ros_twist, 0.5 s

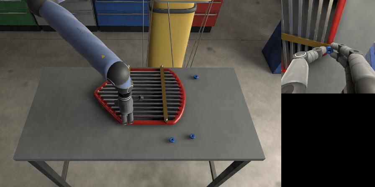R 716 -297 918, 1 0 -100, 98 21 1, 10, tips 0 -17 175, 15 16 177, -15 16 177. Base. Camera 1266 -232 1881, -59 1 -81, -1 100 1

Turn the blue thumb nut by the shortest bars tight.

twist: {linear: {x: 0.001, y: 0.004, z: -0.001}, angular: {x: 0.01, y: 0.00, z: -1.28}}
gripper: {position: 0.000}
thumb: {thumb_x: 0.000, thumb_y: 0.002, thumb_z: 0.000}
index: {index_x: 0.000, index_y: 0.000, index_z: 0.000}
middle: {middle_x: 0.000, middle_y: 0.000, middle_z: 0.000}
cmd_vel: {linear: {x: 0.000, y: 0.000}, angular: {z: 0.000}}
